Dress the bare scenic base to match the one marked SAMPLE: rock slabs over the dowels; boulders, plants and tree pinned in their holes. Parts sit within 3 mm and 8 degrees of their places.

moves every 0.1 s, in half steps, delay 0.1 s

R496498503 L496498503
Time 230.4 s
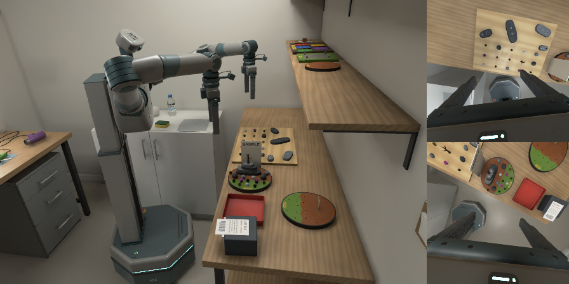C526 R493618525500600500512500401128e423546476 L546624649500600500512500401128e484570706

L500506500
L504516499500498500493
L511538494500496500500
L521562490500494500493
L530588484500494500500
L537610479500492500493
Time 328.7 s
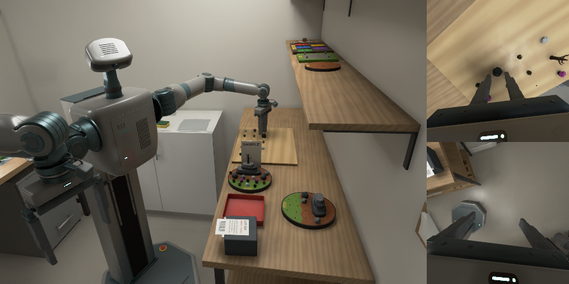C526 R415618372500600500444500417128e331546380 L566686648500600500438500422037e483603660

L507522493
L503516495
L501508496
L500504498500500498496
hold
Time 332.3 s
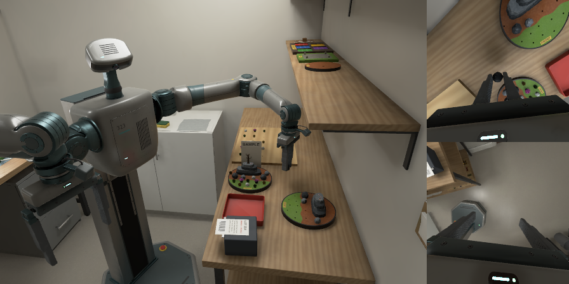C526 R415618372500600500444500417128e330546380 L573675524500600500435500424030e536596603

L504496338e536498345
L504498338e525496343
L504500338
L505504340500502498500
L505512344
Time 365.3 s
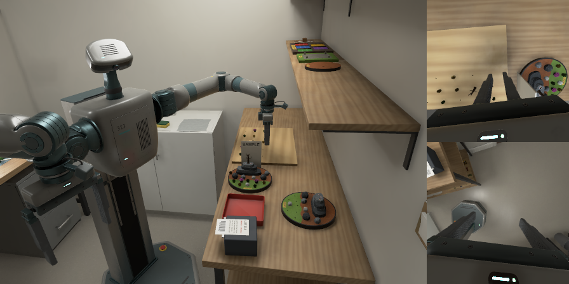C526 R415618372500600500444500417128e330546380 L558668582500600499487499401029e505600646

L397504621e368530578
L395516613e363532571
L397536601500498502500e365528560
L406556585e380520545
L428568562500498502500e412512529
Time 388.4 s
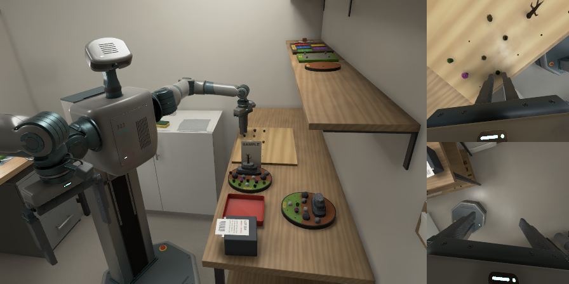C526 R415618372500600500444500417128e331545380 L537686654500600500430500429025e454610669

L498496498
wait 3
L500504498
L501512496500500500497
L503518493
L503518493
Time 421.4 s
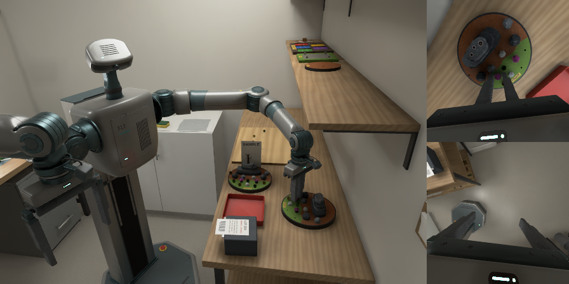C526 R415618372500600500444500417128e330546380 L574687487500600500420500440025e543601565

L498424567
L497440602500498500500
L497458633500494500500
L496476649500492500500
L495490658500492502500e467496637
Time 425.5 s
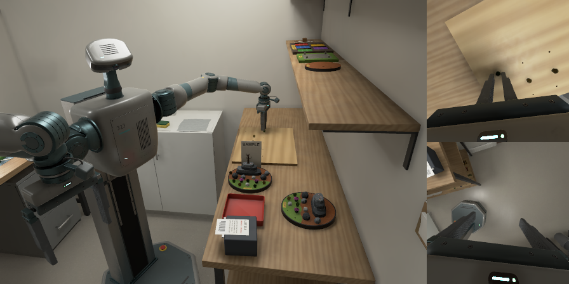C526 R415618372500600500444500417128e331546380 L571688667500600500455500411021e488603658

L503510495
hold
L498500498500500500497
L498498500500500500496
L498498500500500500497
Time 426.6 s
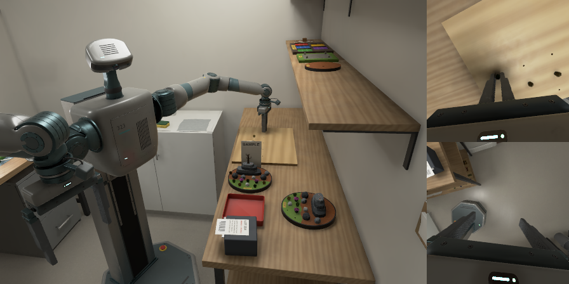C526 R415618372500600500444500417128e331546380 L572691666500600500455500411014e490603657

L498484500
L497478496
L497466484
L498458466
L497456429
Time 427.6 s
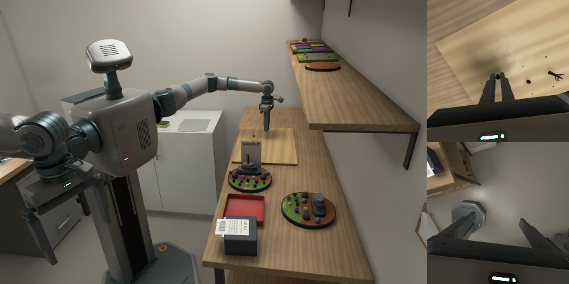C526 R415618372500600500444500417128e331546380 L571680644500600500455500411014e488603658

L493492343
L491494343498502500500
L491494343
L491494343
L491492343
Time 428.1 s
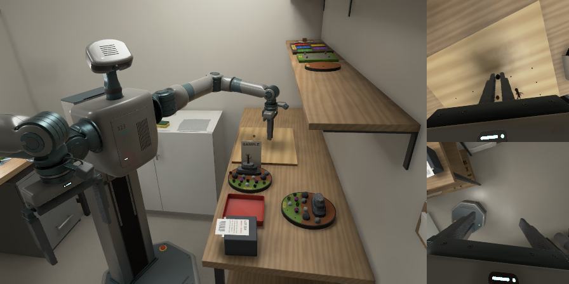C526 R415618372500600500444500417128e331546380 L570679611500600501455501411014e497602652

Re502500498 L491494343498502500500e574486439
L489494343
L489492343
L488492341500502500500
L489492343
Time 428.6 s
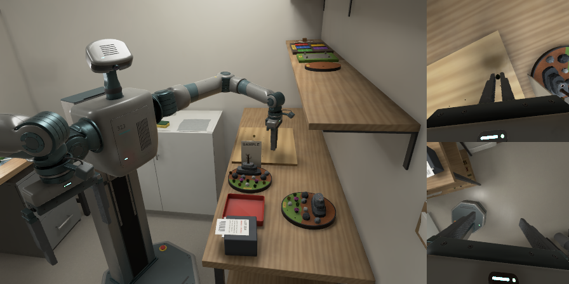C526 R415618372500600500444500417128e331546380 L569678578500600500454500411014e512599640

L489494343
L489494343498502500500
L487494344e570488387
L487494344498502500500e565488382
L485492344e560484375
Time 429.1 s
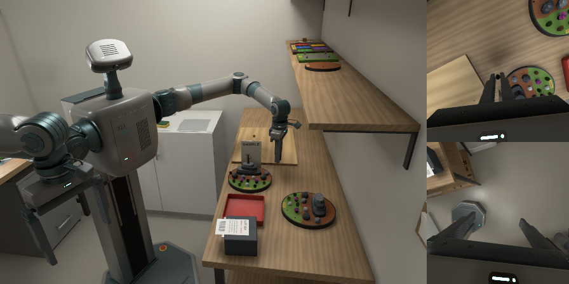C526 R415618372500600500444500417128e330546380 L567677544500600501453500412014e528597619

L485494344498502498500
L487492346500502498500
L487494344
L485498346498502500500
L485504346498502500500e524502357
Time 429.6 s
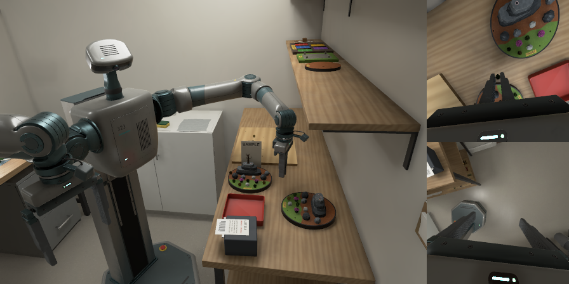C526 R415618372500600500444500417128e330546380 L565676511500600501452501412014e540594591

L484512352e516502357
L486520362
L487532388
L490540416
L495542450
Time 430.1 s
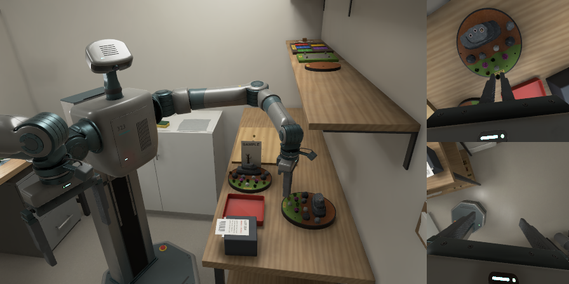C526 R415618371500600500444500417128e330546380 L562679480499600501451500413014e543596562

L497534474
L499522492
hold
hold
hold
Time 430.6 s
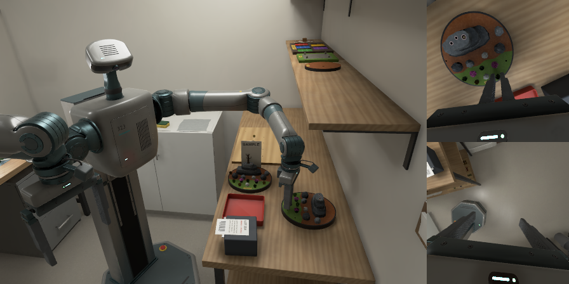C526 R415618372500600500444500417128e330546380 L561686473500600500451500413014e543600555

hold
L500498502500506500500
L500500502500512500500
L498504502
L498508502
L498510502
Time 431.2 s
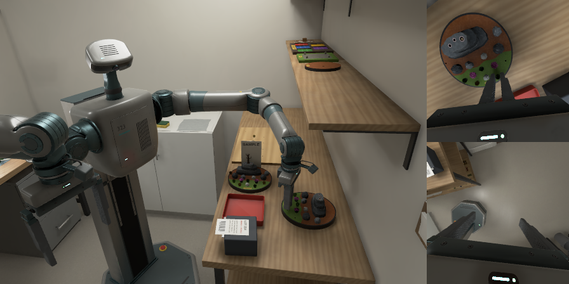C526 R415618372500600500444500417128e330546380 L561686473500600500447500415014e543600554

L498512502
L499512504
L499512504
hold
hold
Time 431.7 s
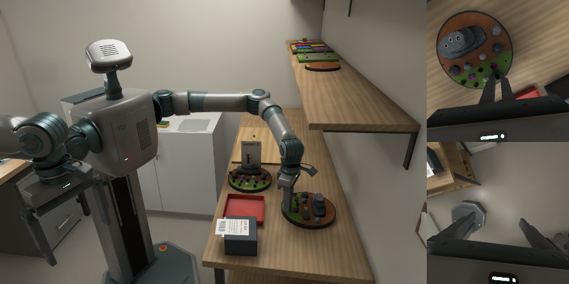C526 R415618372500600500444500417128e330546380 L561689473500600500446500416014e543602554

hold
L500498502500500500506
hold
hold
hold
L498496502
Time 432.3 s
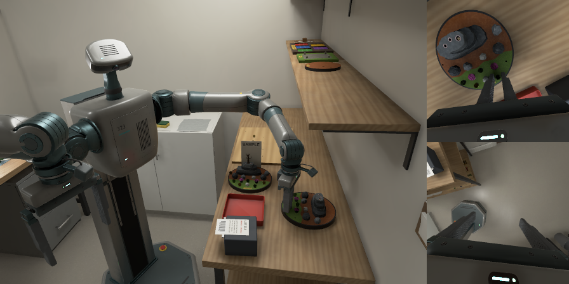C526 R415618372500600500444500417128e330546380 L562690473500600500446500416020e543602554

L498484502
L499466504
L502442510e500466510
L504424524
L510418555
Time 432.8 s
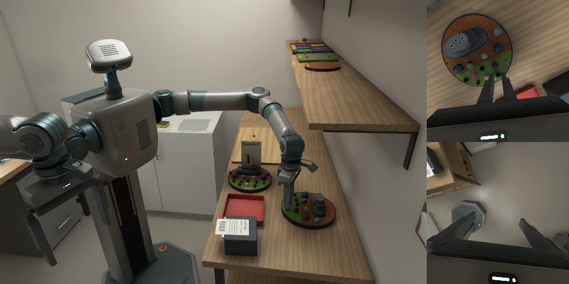C526 R415618371500600500444500417128e330546380 L562684474500600500447500415020e543600555

L517424590500498500500
L525440623500494500500
L527456643500490500500e490480630
L525472654500488500500e483486636
L519482657500486500500e476492633
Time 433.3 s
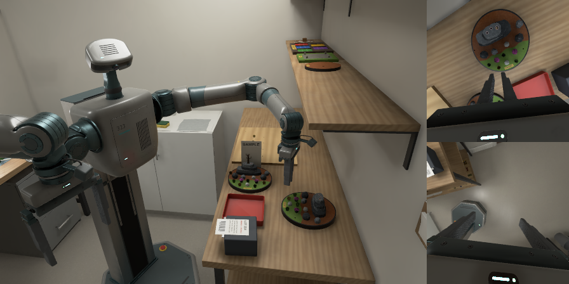C526 R415618372500600500444500417128e330546380 L566670496500600500450500414020e543592574

L516490660500484502500e468498634
L510494661500482502500
L506494660500480502500
L502496660502480500503
L495496660502478500500
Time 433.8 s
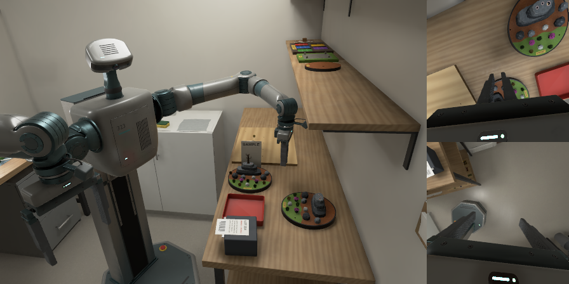C526 R415618372500600500444500417128e330546380 L569668529500600499461499408021e535592604

L492494660502478500500
L487494659500478500500
L481494660500480500500
L477496659500480502500
L473496658502480502503
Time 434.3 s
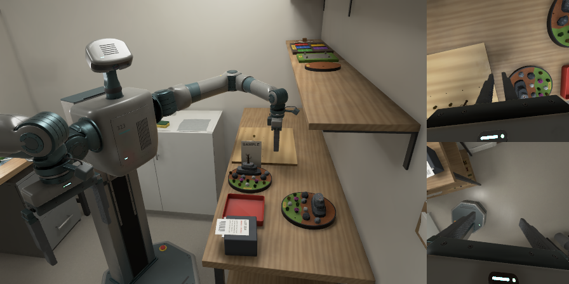C526 R415618372500600500444500417128e330546380 L567668563500600499476499403023e520596631

L468494657502478500500
L462496656502478500500
L456496655500480500500e395528579
L451500652500482500500e391534571
L449510650502484500500
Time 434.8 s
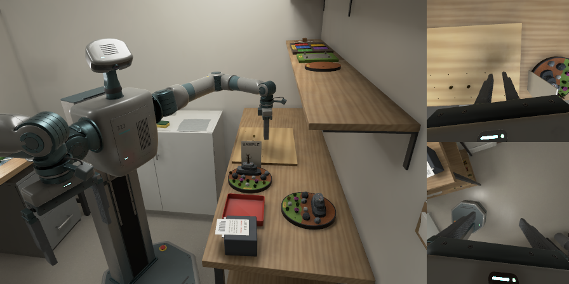C526 R415618372500600500444500417128e330546380 L560667596500600499491499400026e498601651

L446522645502486502500
L446542634502488502500
L451558617e411524537
L461570587502494500500e433522525
L474574556
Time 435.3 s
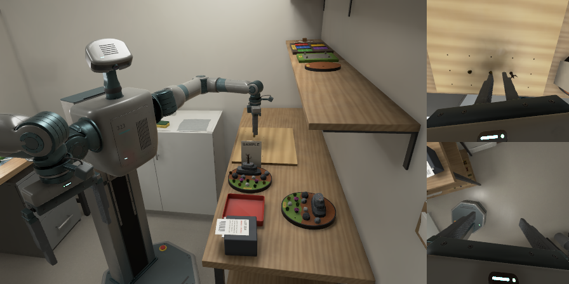C526 R415618372500600500444500417128e331546380 L550675625500600500500500400026e476607663

L485562529
L492546514
L495526505
hold
hold
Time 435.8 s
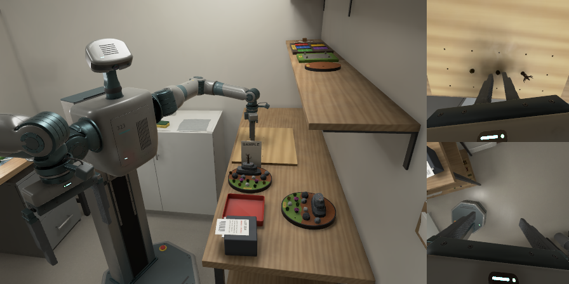C526 R415618372500600500444500417128e331546380 L547686630500600500501500400026e470609665

hold
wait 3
L500496498
L499496496
hold
hold
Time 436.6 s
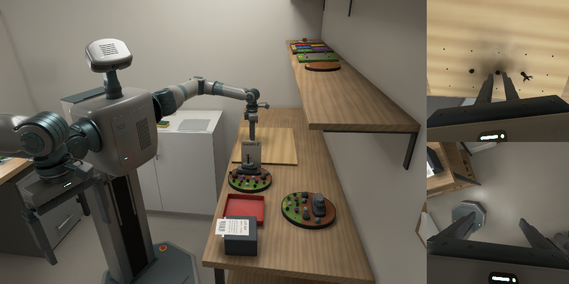C526 R415618372500600500444500417128e331546380 L547686630500600500501500400026e470609665

hold
L500504500
L502512502500500500497
L504518501
L506520501
L506516501500500500497
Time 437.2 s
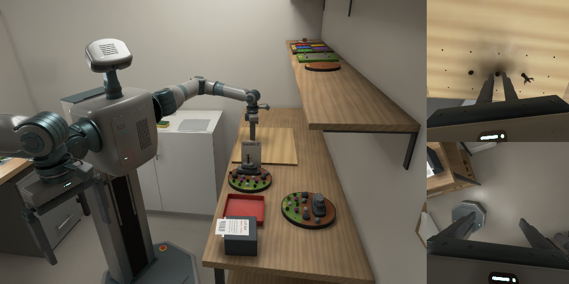C526 R415618372500600500444500417128e331546380 L548688630500600500501500400023e471608665

L502512502
hold
L498502500500500498497
hold
L498498500500500500497
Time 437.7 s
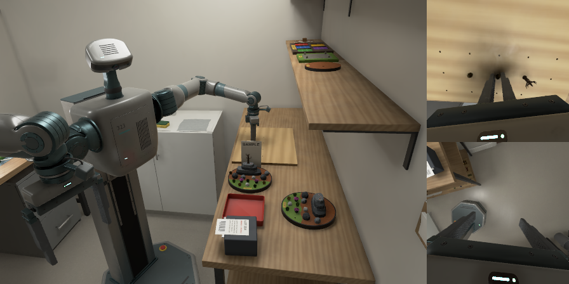C526 R415618372500600500444500417128e331546380 L549691630500600500501500400017e473608665

hold
L498498500500500500497
hold
hold
L498496500
L498492500
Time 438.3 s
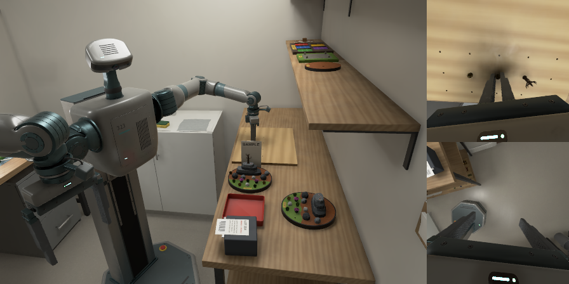C526 R415618372500600500444500417128e331546380 L549691630500600500501500400014e473608665

L498484500
L498476498
L499462496e498506500
L502446489
L509428470
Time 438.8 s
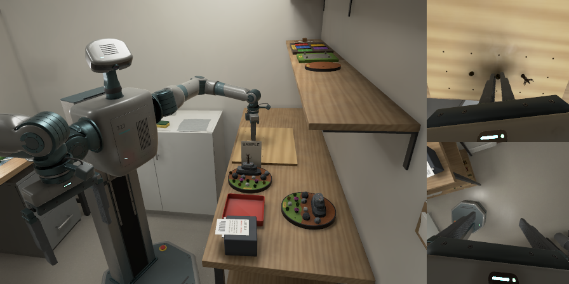C526 R415618372500600500444500417128e331546380 L549686630500600500501500400014e472608665

L518416444
L528422409
L537438383
L542460366
L545478359
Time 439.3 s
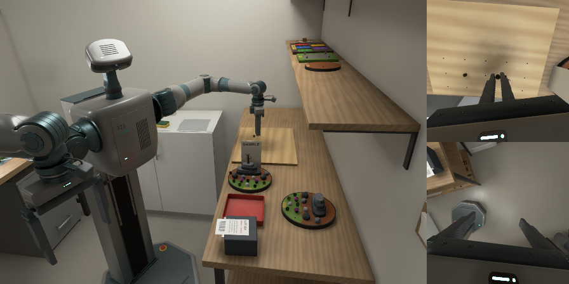C526 R415618372500600500444500417128e331546380 L554671614500600501501501400014e481606661

L544490357498502500500
L544498355
L544502355
Re502498500 L546504355500502498500e607472407
L546506355e603472399
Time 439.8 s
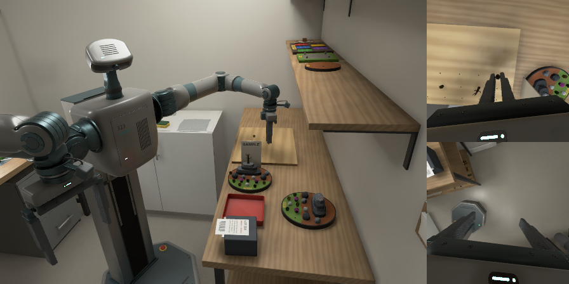C526 R415618372500600500444500417128e331546380 L565670583500600500500500400014e504600647

L546504355500504498500e598472392
L546506355e592476385
L546506355
L546506355498502500500
L544504355
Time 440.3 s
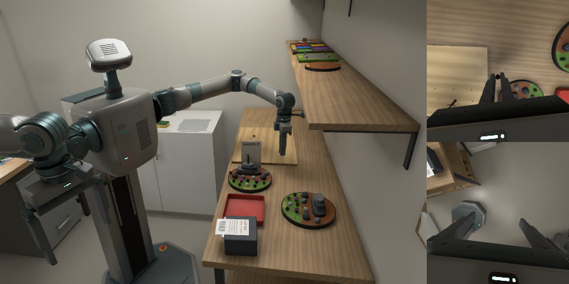C526 R415618372500600500444500417128e330546380 L575672552500600501498501400014e525594624

L546504355498502498500
L546506355e557496359
L546510357500502498500e548498355
L545516359500502498500e541504350
L542524366e531516354
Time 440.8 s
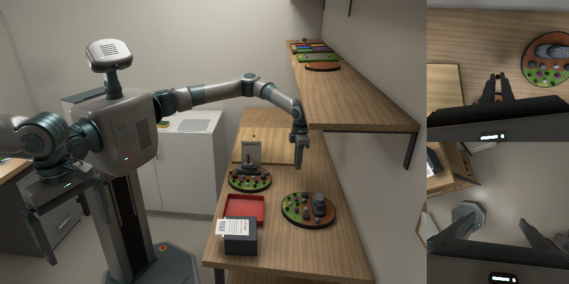C526 R415618372500600500444500417128e330546380 L585674522499600501497501400014e539593595

L540532376e522524359
L532542400e514530379
L523546427
L512544457
L506536480
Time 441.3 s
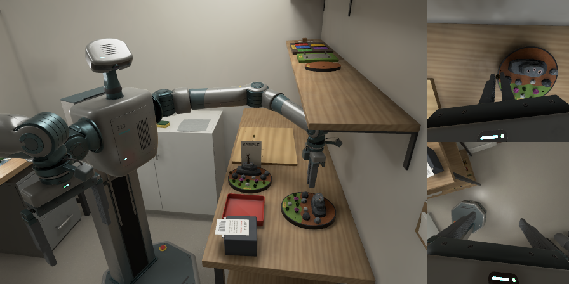C526 R415618371500600500444500417128e330546380 L593682499499600501496501400014e543598568

L503522495
hold
hold
hold
hold
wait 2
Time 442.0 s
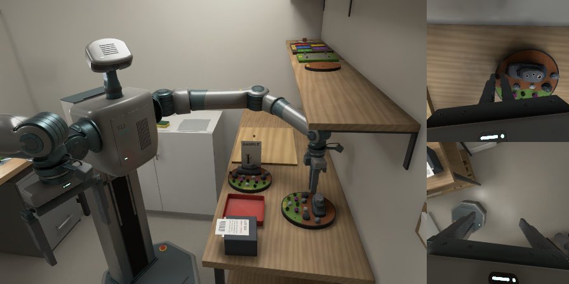C526 R415618372500600500444500417128e330546380 L593686497500600500496500400014e543601564

L499498504
hold
hold
L498498502500502500500
hold
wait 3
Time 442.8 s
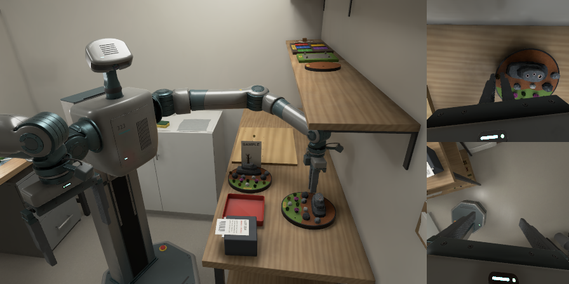C526 R415618372500600500444500417128e330546380 L593686497500600500496500400014e543601564

L498500502
L498504502
L498508502
L498510502
L498510502
L498510502
L498510502
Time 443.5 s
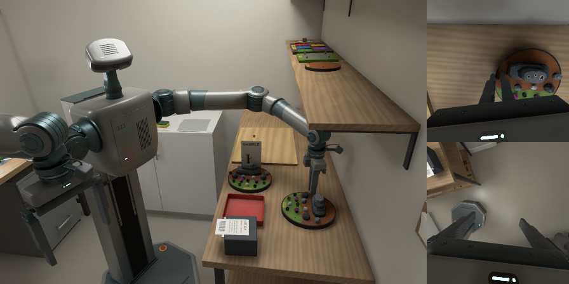C526 R415618372500600500444500417128e330546380 L593688497500600500496500400014e543602564

L498508502
hold
hold
hold
L498500500500500500505
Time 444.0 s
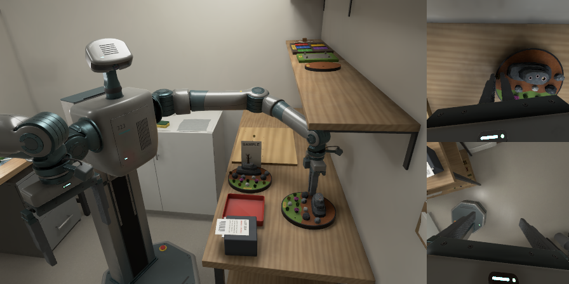C526 R415618372500600500444500417128e330546380 L593690497500600500496500400014e543603564

hold
L498496502
L498482502
L499466504
L496442509
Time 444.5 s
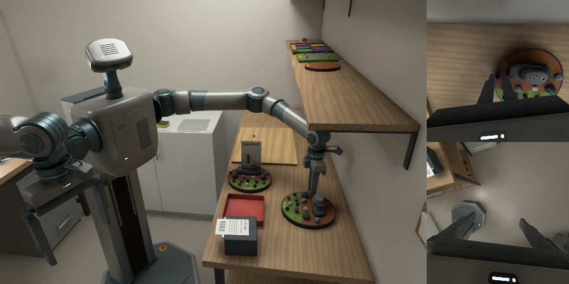C526 R415618372500600500444500417128e330546380 L593689497500600500495500400019e543602564

Re506500499 L494424522500498500500e499460525
L484422554e497456558
L474432590500496500500e490460598
L466454624500492500500e482472630
L460472644500490500500e474484641
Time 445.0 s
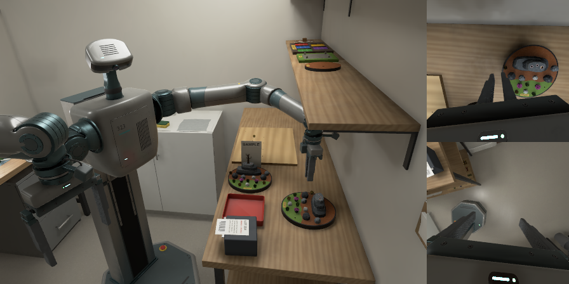C526 R415618371500600500444500417128e330546380 L591675507501600500497500400019e543595574

L458490653500488502500e463496647
L456500655500486502500e456504643
L454506655500482502500e449512638
L454510655500480502503e440510633
L454510655500480502500
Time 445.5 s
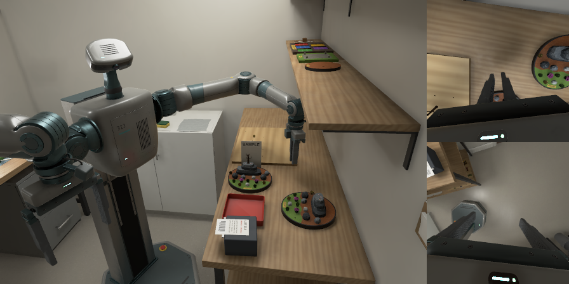C526 R415618372500600500444500417128e330546380 L582673539501600500508500400019e535593606

L454512655500480502503
L456510655500480502500
L454512655500480502500
L454512655500480502500
L454512655500480500500
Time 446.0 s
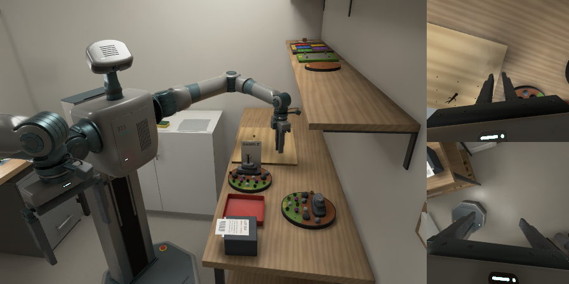C526 R415618372500600500444500417128e330547380 L573676572500600500522500403023e518597633

L456512655502480500503
L456510655502480500500
L456510655502480502500
L454510655500480500500
L456512655500482500500
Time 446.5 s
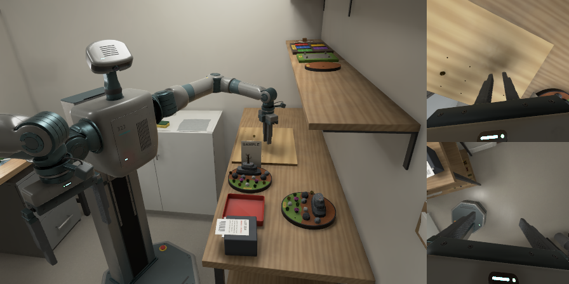C526 R415618372500600500444500417128e330546380 L564679605500600500536500407026e496603653

L454514655500486500500
L457514649502488500500e410516541
L459516640502492500500e419516534
L464518621502494500500e435514524
L470520599e450510517
